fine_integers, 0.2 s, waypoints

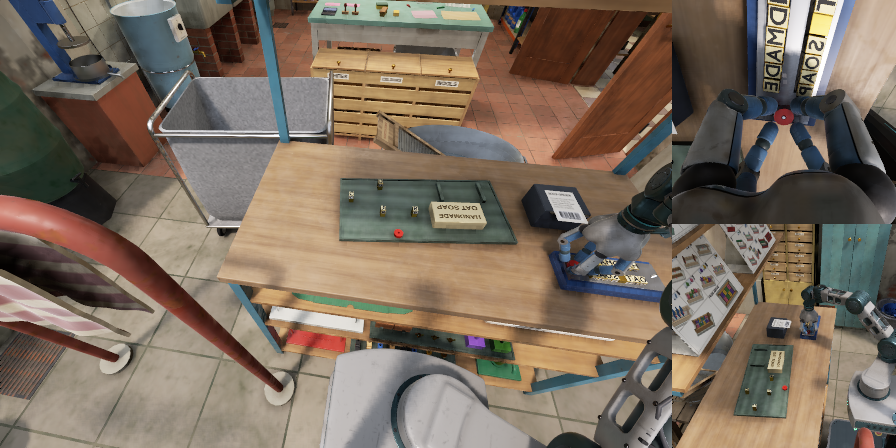R 437 -363 56, 0 0 -100, -79 61 0, 30, tips 0 -24 157, 24 0 157, 0 25 157, -24 0 158. Base. Camera 14 174 650, 60 9 -79, 15 -99 0
43727,-36347,5616,-13899,28142,54,2989,0,-2432,15720,2409,0,15750,0,2457,15714,-2416,0,15765,0,0,0

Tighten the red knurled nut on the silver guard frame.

43713,-36355,5651,-13870,28156,50,2203,0,-2032,15720,1909,0,15750,0,2057,15714,-1917,0,15765,0,-2,-2
